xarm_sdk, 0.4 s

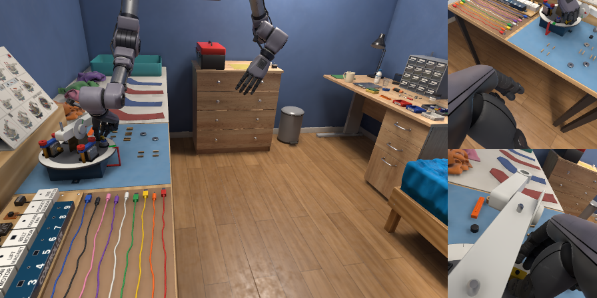R 318 -391 97, -10 -24 -96, -93 36 0, 21, tips 15 29 124, 22 65 126, 5 65 125, -11 40 66, -27 38 59. L 180 211 268, -53 -26 -81, -77 55 32, 96, tips 15 12 123, 26 -105 124, 5 -106 125, -16 -106 122, -40 -102 103. Base. Camera 1364 -141 568, -86 20 -46, 20 98 5
right.set_servo_cartesian([317.5, -390.9, 96.8, 179.8, -15.2, -111.3])
right.set_gripper_position(185)
right.move_thumb(14.9, 28.9, 124.2)
right.move_index(22.0, 64.8, 125.6)
right.move_middle(5.0, 64.7, 124.9)
right.move_ring(-11.3, 39.7, 65.7)
right.move_little(-27.1, 37.7, 59.1)
left.set_servo_cartesian([179.8, 210.7, 268.5, 158.2, -29.6, -114.5])
left.set_gripper_position(850)
left.move_thumb(15.0, 12.0, 123.1)
left.move_index(25.9, -105.4, 124.4)
left.move_middle(5.0, -106.2, 125.3)
left.move_ring(-16.1, -106.3, 121.7)
left.move_little(-39.7, -102.0, 103.2)
base.move(0.0, 0.0, 0.0)

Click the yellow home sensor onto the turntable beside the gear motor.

right.set_servo_cartesian([319.4, -398.7, 115.7, 183.8, -23.4, -121.2])
right.set_gripper_position(68)
right.move_thumb(14.9, 35.6, 124.2)
right.move_index(21.6, 55.8, 125.0)
right.move_middle(5.0, 57.8, 124.9)
right.move_ring(-11.5, 40.2, 65.1)
right.move_little(-27.1, 37.7, 59.2)
left.set_servo_cartesian([179.9, 210.7, 268.5, 158.2, -29.6, -114.5])
